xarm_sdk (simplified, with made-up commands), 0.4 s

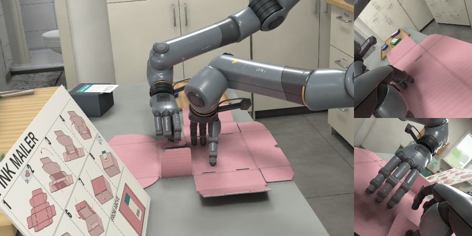R 569 -58 796, 0 35 -94, -1 94 35, 23, tips 18 19 107, 27 75 109, 6 44 75, -13 40 67. L 481 6 797, 2 -2 -100, 1 100 -2, 96, tips 17 9 122, 29 -107 123, 6 -108 124, -18 -106 121. Base. Camera 586 1177 1321, -2 -94 -35, -100 5 -7
right.set_servo_cartesian([569.1, -58.3, 796.5, 159.8, 0.5, -179.3])
right.set_gripper_position(207)
right.move_thumb(18.2, 19.3, 106.8)
right.move_index(26.5, 74.6, 108.6)
right.move_middle(5.6, 43.7, 74.8)
right.move_ring(-13.1, 40.4, 66.8)
left.set_servo_cartesian([480.6, 5.9, 796.7, -178.8, 1.2, 179.7])
left.set_gripper_position(850)
left.move_thumb(17.3, 8.9, 121.6)
left.move_index(29.1, -106.7, 123.1)
left.move_middle(5.6, -107.5, 124.2)
left.move_ring(-17.9, -106.3, 121.3)
base.move(0.0, 0.0, 0.0)

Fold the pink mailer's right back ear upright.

right.set_servo_cartesian([571.0, -59.1, 799.5, 159.3, 0.2, -179.3])
right.set_gripper_position(233)
right.move_thumb(16.7, 16.3, 108.8)
right.move_index(26.3, 74.0, 108.4)
right.move_middle(5.6, 43.7, 74.1)
right.move_ring(-13.1, 40.4, 66.9)
left.set_servo_cartesian([479.1, 8.2, 780.7, -180.5, 0.1, 179.8])
left.move_thumb(18.3, 8.2, 122.0)
left.move_index(28.6, -105.8, 123.2)
left.move_middle(5.6, -109.3, 124.6)
left.move_ring(-18.1, -106.5, 121.3)
